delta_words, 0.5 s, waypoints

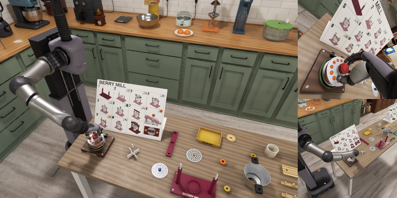R -302 828 688, -1 100 -1, 70 1 71, 40, tips 13 13 104, 20 65 105, 5 65 105, -8 34 55. Base. Camera 921, -1 64 77, 100 1 0

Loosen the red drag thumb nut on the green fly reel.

R right 2 up 1 away 2 cw 34 tipright 1 open 1t500500500i500500500m500500500r500500499 B500500500
